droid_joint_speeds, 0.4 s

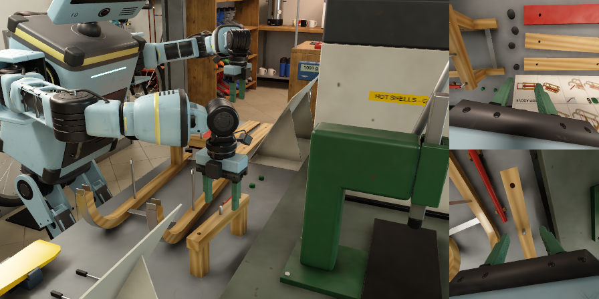R joints 112 28 -90 60 -90 89 -52, 638 -243 961, 1 1 -100, 99 -11 1, 62. L joints 117 64 -82 111 97 -101 33, 449 338 1052, 0 -1 -100, 24 97 -1, 45. Torso joints 443. Base. Camera 973 -1022 1436, -36 85 -38, 92 39 1

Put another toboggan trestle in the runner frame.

[-0.15, -0.01, -0.03, -0.03, -0.06, -0.15, -0.01, 0.44, 0.00, 0.00, 0.00, 0.00, 0.00, 0.00, 0.00, 0.59, 0.000, 0.000, 0.000, 0.000]
